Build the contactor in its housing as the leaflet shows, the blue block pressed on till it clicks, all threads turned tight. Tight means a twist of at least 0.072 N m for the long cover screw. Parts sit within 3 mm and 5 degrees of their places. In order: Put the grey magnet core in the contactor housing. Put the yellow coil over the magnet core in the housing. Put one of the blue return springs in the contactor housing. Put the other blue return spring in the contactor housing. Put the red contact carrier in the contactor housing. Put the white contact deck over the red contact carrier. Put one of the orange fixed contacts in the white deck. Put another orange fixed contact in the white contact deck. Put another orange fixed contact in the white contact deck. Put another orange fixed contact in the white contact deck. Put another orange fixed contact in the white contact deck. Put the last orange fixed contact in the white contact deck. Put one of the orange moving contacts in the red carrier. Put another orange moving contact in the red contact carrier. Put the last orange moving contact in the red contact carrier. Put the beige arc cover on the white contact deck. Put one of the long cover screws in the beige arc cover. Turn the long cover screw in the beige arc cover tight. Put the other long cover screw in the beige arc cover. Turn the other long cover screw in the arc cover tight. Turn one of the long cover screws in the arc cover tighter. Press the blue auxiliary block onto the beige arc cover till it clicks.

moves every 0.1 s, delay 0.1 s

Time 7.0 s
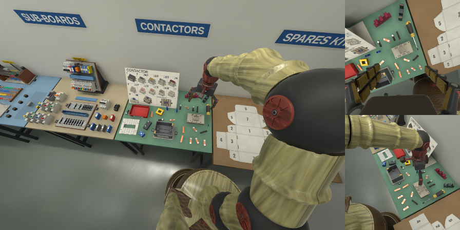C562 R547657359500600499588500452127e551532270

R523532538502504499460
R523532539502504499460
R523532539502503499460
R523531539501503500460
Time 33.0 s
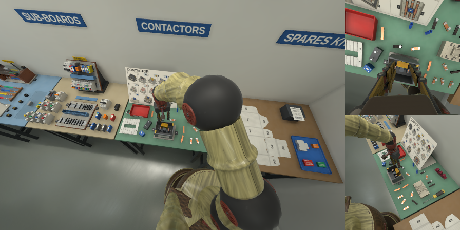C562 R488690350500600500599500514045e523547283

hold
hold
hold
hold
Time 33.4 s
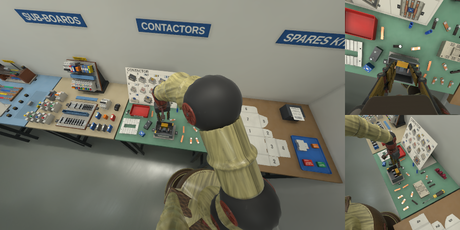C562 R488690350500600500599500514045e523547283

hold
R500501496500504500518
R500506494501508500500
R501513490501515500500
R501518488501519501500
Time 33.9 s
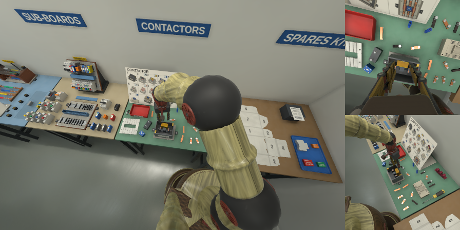C562 R488691349500600500600500509045e522547283

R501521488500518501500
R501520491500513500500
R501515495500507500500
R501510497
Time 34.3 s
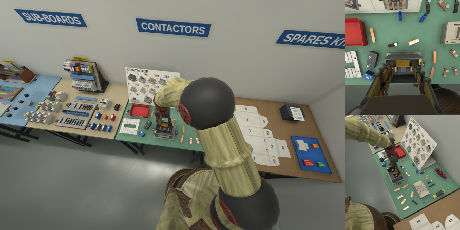C562 R488698346499600501599501488060e521550285

hold
hold
hold
hold
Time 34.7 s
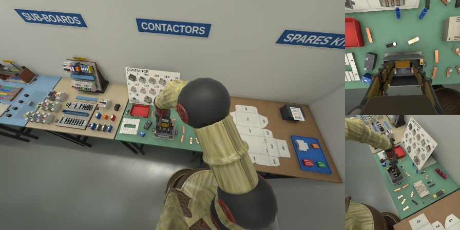C562 R488702345500600501599500484063e520552286

hold
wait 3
R500503498
R500507498
R500512498
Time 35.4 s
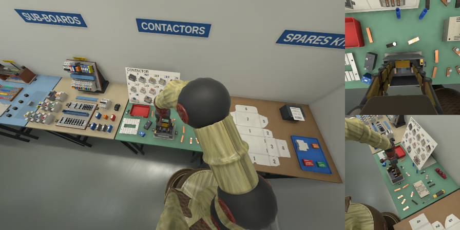C562 R488702345500600501599501484063e520552286

R500512499
R501511499
R501507499
hold
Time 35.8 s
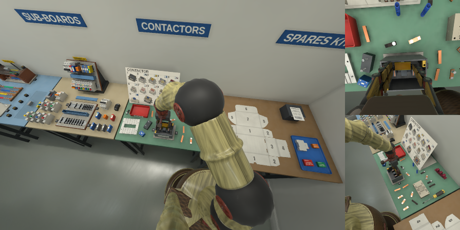C562 R488707345500600500599500484063e518555289

hold
hold
R500499499501501500479
hold
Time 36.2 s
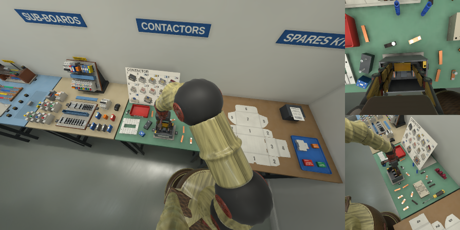C562 R488709345500600501599501484063e518556289

R500499499500500500500
hold
hold
R502499498
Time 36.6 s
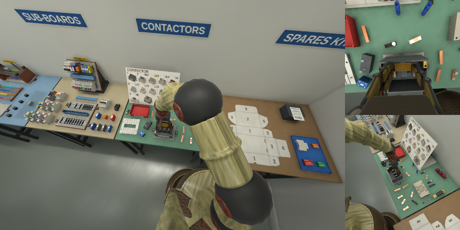C562 R488709346499600501599501483060e518556290

hold
hold
hold
hold
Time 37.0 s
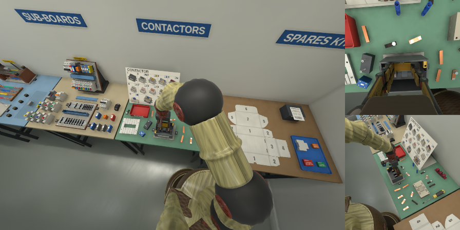C562 R488709345499600501599501483050e518555290

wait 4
R501495498
R501491499
R500486499
R501483499
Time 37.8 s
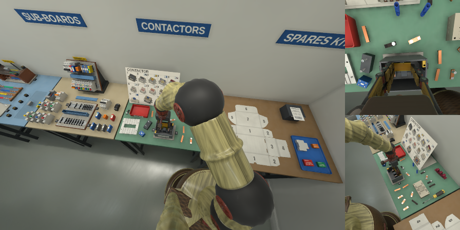C562 R488707345500600501599500483050e519555289

R501476498
R501471499
R500468499
R500471499
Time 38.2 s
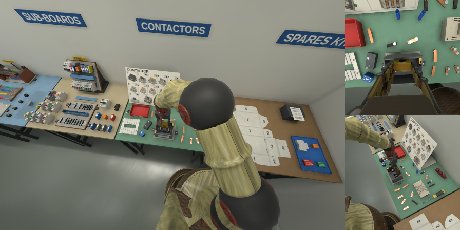C562 R488698345499600501599501483050e521550285

R500477499
R500484499
R500491499
hold
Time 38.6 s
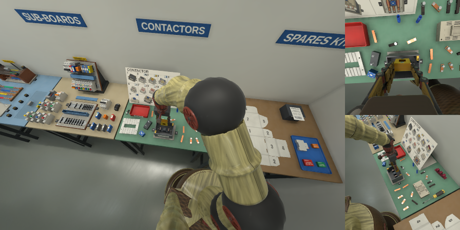C562 R488691345500600501599501483050e523546281

hold
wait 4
R500493501500496500500
R499489505500491500500
R496490512500482500500
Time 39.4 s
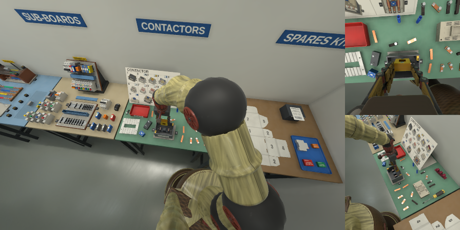C562 R488690345500600501599500485050e523545280

R495496517500474500500
R493501521500469500500
R493502523501467500500
R493503523501466500500
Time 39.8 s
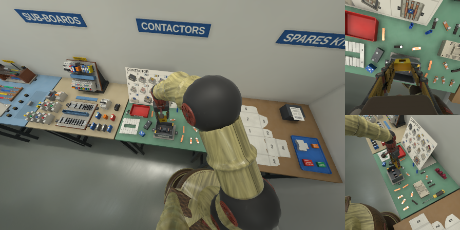C562 R486689352500600500599500517050e522547284

R494505521501466501500
R494508521501467501500
R494510522501467501500
R493511523501467500500
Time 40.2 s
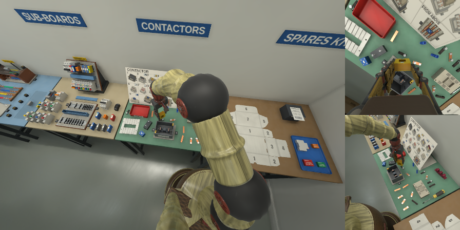C562 R483691360499600500583500555050e520553290

R493513522501466500500
R493514522501466500500
R494516522500467500500
R493516522500467500500
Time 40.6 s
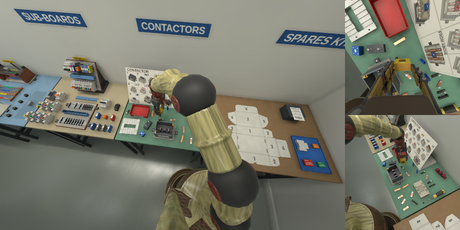C562 R480698371500600500544500590050e517561298

R493516521501468500500
R494516518501471501500
R496516514501477501500
R498514508501486501500
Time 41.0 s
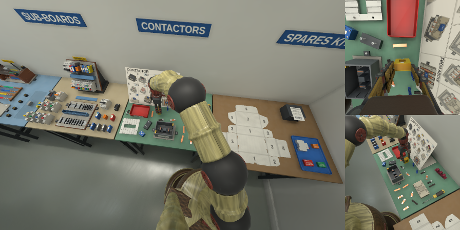C562 R477705379500600499502501600050e514570305

R499511503501494500500
R500507499
R501504498
R501501499
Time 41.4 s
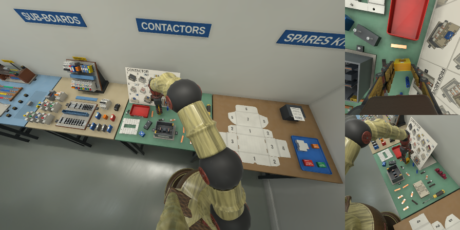C562 R477711382500600500489500599050e513575308

R501500499
hold
hold
hold
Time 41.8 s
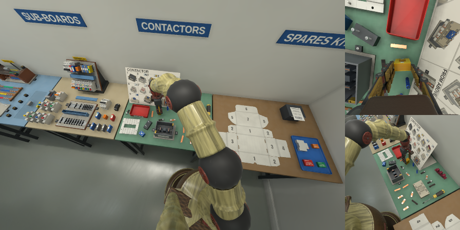C562 R477712382500600500489500599050e513576308

R500498498500499500513
hold
hold
hold
hold
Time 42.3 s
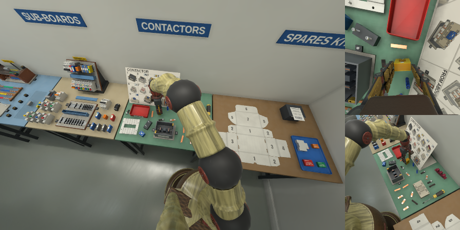C562 R477712382500600500488500599057e513576308

hold
R500499498500500499500
R500500498501500495500
R498501498502501489500
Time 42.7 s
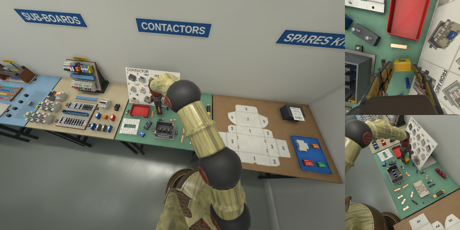C562 R477712382501600500488500599063e512576308

R496503498503500483500
R494504498503500478500
R494505498504500475500
R495505499504500473500
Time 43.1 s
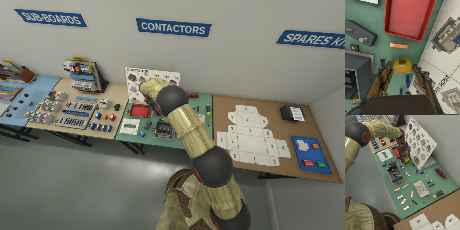C562 R475714382521598502489500599063e504582308

R495504499504500473500
R495503498504500474500
R495503498504500474500
R495503498504500476500
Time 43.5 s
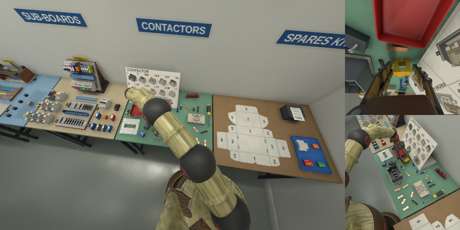C562 R473716382557582507489499599063e490598308

R496504498504500479500
R498502498503500485500
R499500497502500490500
R500498498501500494500
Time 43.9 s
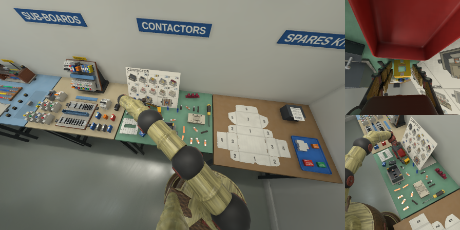C562 R471718381576564509489498599063e481618307

R501498497
hold
hold
hold
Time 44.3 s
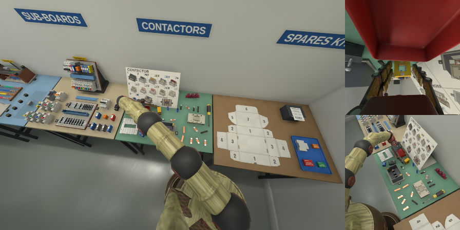C562 R471718381578561510489498599063e479623307

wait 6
R502498499
hold
hold
hold
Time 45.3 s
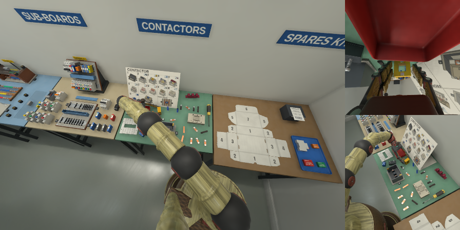C562 R471718381578561510489498599063e479623307

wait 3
R501497497500499500500
R501497497500499500480
hold
hold
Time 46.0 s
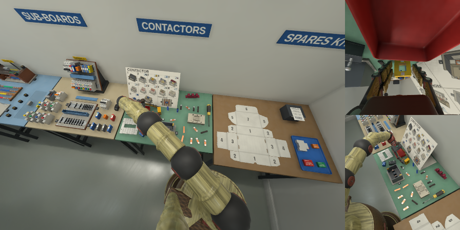C562 R471718381578561510488499599063e479622306

hold
hold
hold
hold
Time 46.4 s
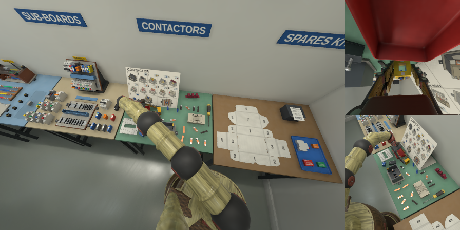C562 R471718381578561510488499599050e479622306

hold
hold
R501495498
R501493498500500501500
R502489499499500505500
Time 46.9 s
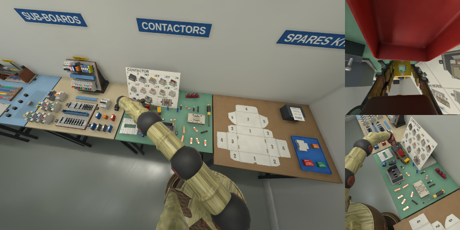C562 R471718381578561510488499599050e479622306

R502488499499500511500
R503488499498500519500
R504489499496500526500
R506490499495500533500
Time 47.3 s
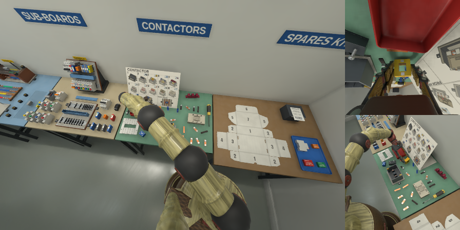C562 R472715381566575509488498599050e483609306

R506492499495500538500
R507494499494500542500
R507495500494500542500
R507496501494501541500
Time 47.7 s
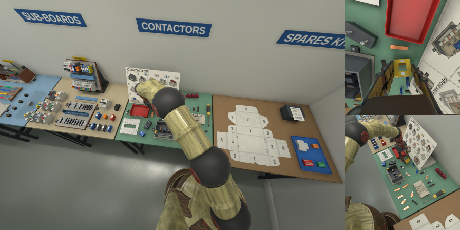C562 R474713381519598503488499599050e501583307

R507499500495501538500
R507501501496500536500
R507504501496500534500
R506505501496500530500
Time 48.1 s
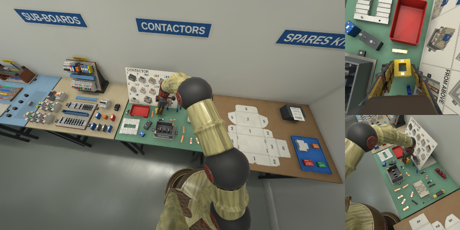C562 R476714382469595497488500599050e521575310

R505506500497500525500
R503505500499499518500
R502506499499499512500
R500505499500500506500
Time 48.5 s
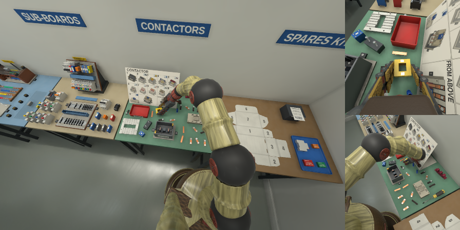C562 R477717382442581493488500599050e532583315

R500504498
R500501498
R501500498
hold
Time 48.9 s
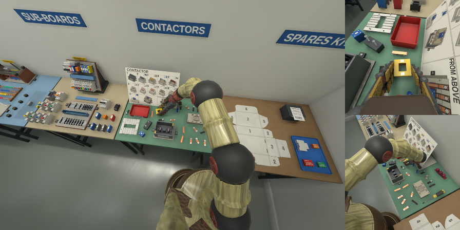C562 R478719382439579493488499599050e534586317

R501499499
hold
hold
R500499499500500501512
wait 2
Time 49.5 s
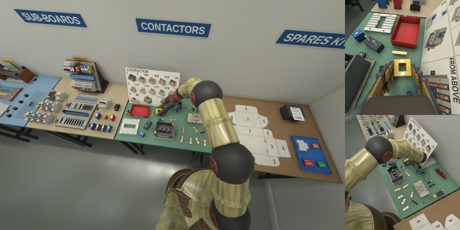C562 R478719382439579493488500599050e534586318

hold
hold
hold
hold
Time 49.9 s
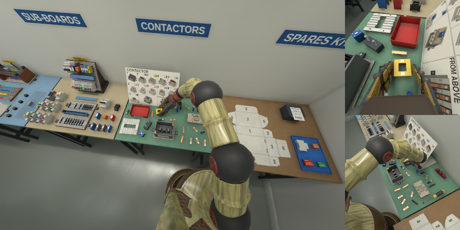C562 R478720382439579493488500599062e534587318

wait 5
R500498499
hold
hold
R499495498501500494500
R499492498502500488503
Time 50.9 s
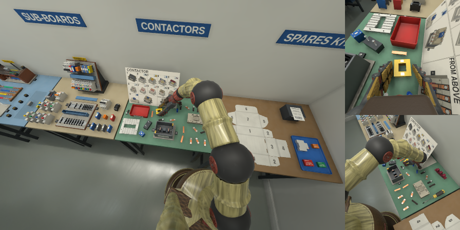C562 R478719382439579493488500599062e534587318

R496486498503502479500
R496483497503504471500
R494479498503506467500
R495480499502508467500
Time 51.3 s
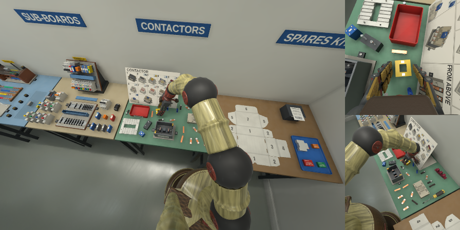C562 R476715381465594497491500600065e526578312

R497485501500517475500
R499491501499527484500
R502496500499534492500
R501498499499536496500
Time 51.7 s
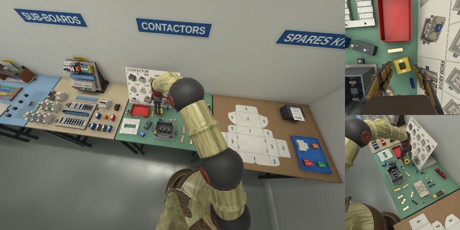C562 R475710382495600501519500598065e515573308

R501498498500537498500
R500499498499536498500
R500499498499536499500
R500500499499536499500
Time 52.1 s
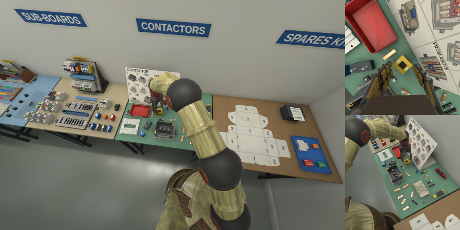C562 R475710382498600502559500581065e513574307

R501500498500536499500
R501499498500536500500
R501499498500532500500
R501499499499527500500
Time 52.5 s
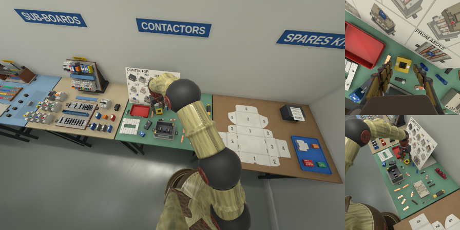C562 R475711382499600502593500537065e512574308

R500499499499519500500
R500498499500513500500
hold
R501498498500502500500
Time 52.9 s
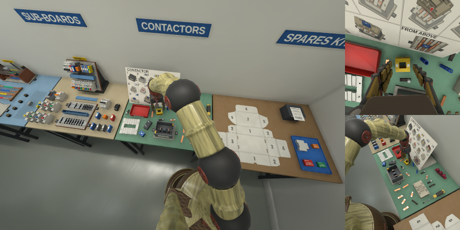C562 R475711382500600501599500512065e512575308

hold
hold
hold
hold
hold
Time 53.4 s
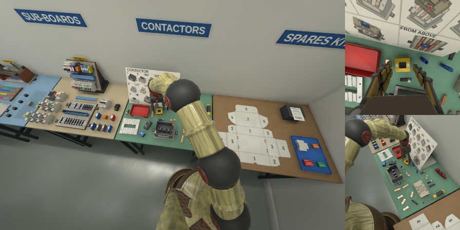C562 R476711382500600500599500512065e512575308

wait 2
R500505499
R500511499
R500515498
R500511499501500500482
R501506498
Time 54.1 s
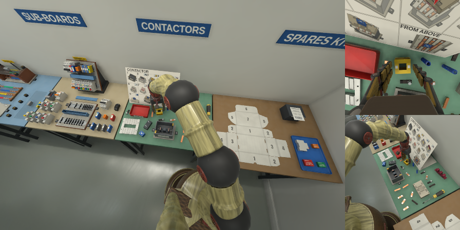C562 R475715382500600500599500512065e511578309

hold
hold
hold
hold
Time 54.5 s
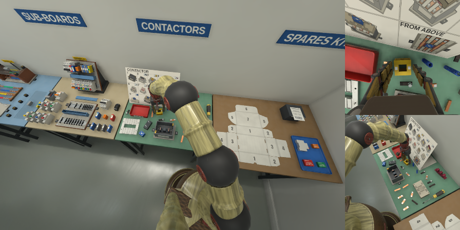C562 R475717382500600501599500512061e511579310

hold
hold
R500497498
R501490498500499500495
